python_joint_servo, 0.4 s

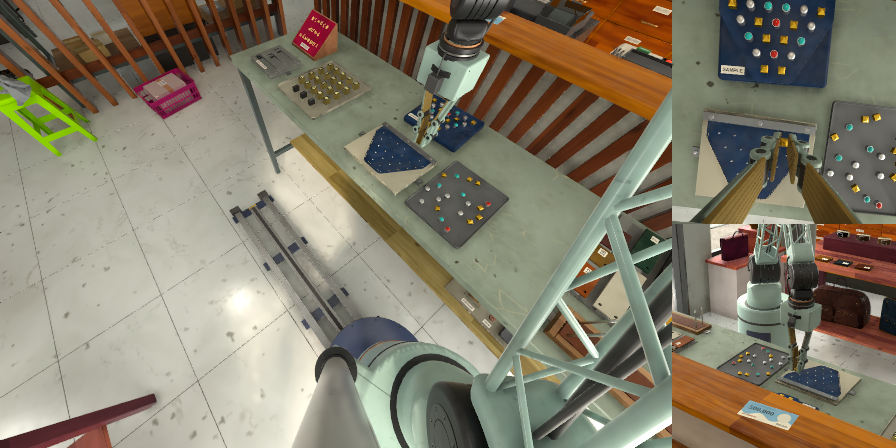R joints -26 30 110 -2 41 47, 660 305 947, 0 -2 -100, -34 -94 2, 13. Torso joints 48. Camera 34 243 1457, 38 24 -89, 52 -85 0
arm.servo_j([-0.460, 0.527, 1.911, -0.028, 0.717, 0.824])
arm.gripper.move(0.013)
torso.move(0.048)

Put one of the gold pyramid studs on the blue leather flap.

arm.servo_j([-0.549, 0.600, 1.769, -0.006, 0.774, 0.895])
arm.gripper.move(0.000)
